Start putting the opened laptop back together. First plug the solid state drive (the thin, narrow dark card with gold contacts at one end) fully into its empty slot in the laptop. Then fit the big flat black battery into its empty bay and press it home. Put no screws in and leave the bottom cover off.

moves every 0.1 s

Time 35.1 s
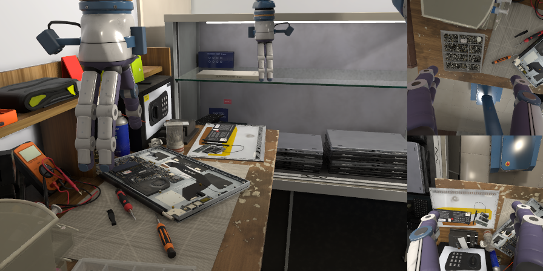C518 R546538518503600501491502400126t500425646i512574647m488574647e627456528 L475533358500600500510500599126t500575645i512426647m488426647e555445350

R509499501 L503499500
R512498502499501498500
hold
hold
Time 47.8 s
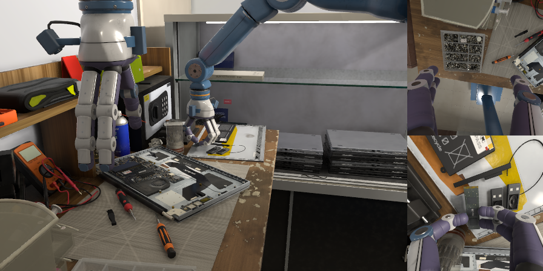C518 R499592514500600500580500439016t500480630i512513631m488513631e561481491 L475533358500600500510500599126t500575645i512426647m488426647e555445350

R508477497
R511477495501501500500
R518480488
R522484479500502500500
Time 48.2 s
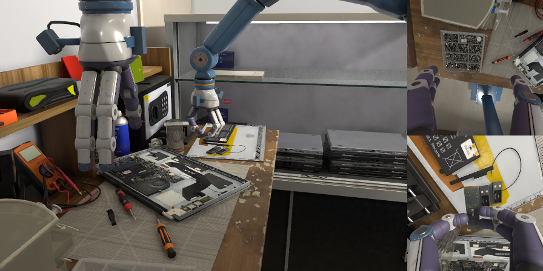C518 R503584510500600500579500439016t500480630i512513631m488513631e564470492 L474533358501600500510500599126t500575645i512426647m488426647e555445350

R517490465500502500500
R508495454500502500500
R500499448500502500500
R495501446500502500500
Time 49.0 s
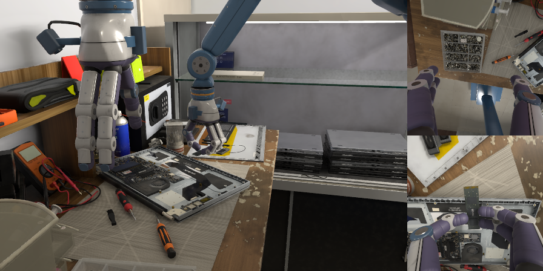C518 R501583472500600501575501434016t500480630i512513631m488513631e558462465 L475533358500600500510500599126t500575645i512426647m488426647e555445350

R489502446499502500500
R488502446499502501500
R488501446498503501500
R489501445
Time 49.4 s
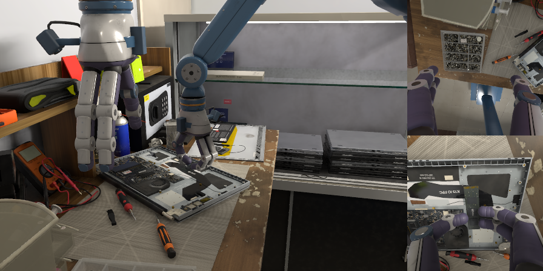C518 R495584447500600501572500430016t500480630i512513631m488513631e556466448 L474533358500600500510500599126t500575645i512426647m488426647e555445350

R490501447499502500500
R491502451499502500500
R494505461497502502500
R496508470494501505500
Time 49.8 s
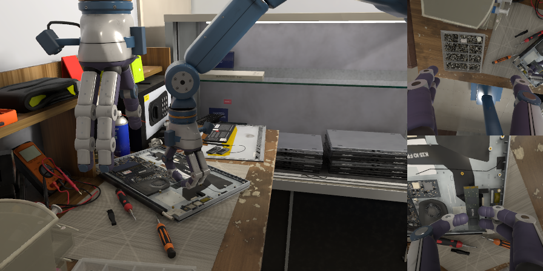C518 R490587429499600499570500428016t500480630i512513631m488513631e556473437 L474533358500600500510500599126t500575645i512426647m488426647e555445350

R498511477493500507500
R499512483493500507500
R501508489495500505500
R502502495497500502500
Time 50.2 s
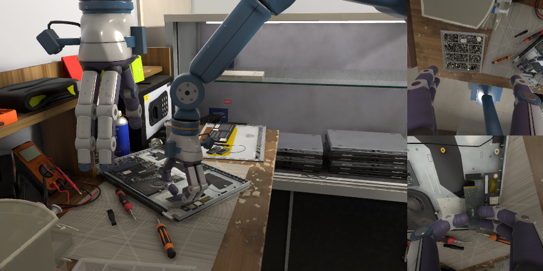C518 R488591423491599492569501428016t500480630i512513631m488513631e556475435 L474533358500600500510500599126t500575645i512426647m488426647e555445350

hold
hold
R506501499
R508503498
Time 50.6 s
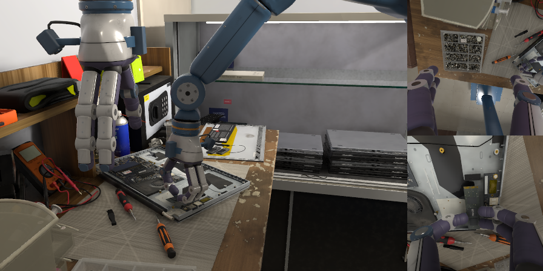C518 R489592423491599491569500428016t500480630i512513631m488513631e556475435 L475533358500600500510500599126t500575645i512426647m488426647e555445350

R508504498499499500500
R506502499
R505500500
R505499501
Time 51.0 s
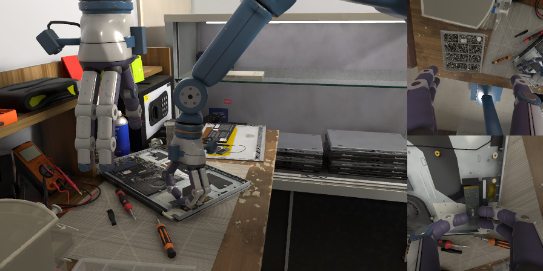C518 R490593424491599491570500428016t500480630i512513631m488513631e556475435 L474533358500600500510500599126t500575645i512426647m488426647e555445350

R505498500
R505498500
R505498500
R505498500
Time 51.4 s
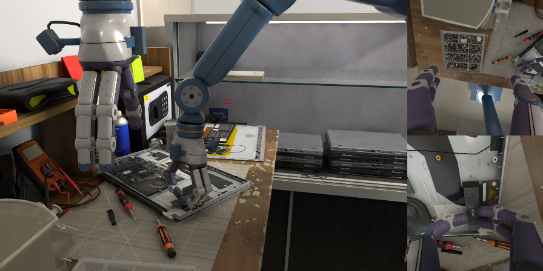C518 R491593424491599491570500428016t500480630i512513631m488513631e556475435 L475533358500600500510500599126t500575645i512426647m488426647e555445350

R504498500
R505498500i500497499m500497498
R505498500500500500500
R504498499
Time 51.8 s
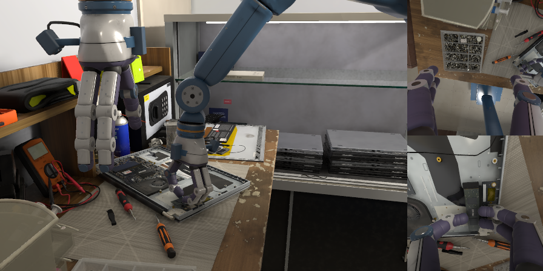C518 R491593425491599491570500428016t500480630i512513631m488513631e556474435 L474533358500600500510500599126t500575645i512426647m488426647e555445350

hold
hold
hold
hold
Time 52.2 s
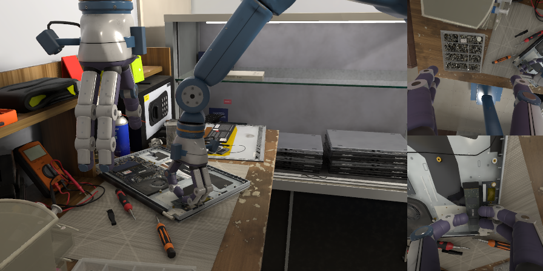C518 R491593425491599491570500428016t500480630i512513631m488513631e556474435 L474533358500600500510500599126t500575645i512426647m488426647e555445350

hold
hold
hold
hold
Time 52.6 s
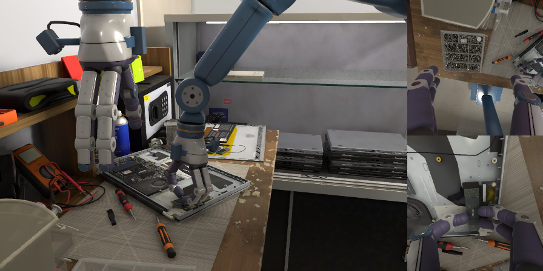C518 R491593425491599491570500428016t500480630i512513631m488513631e556474435 L474533358500600500510500599126t500575645i512426647m488426647e555445350

hold
hold
hold
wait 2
Rt500502499i500499500m500499499
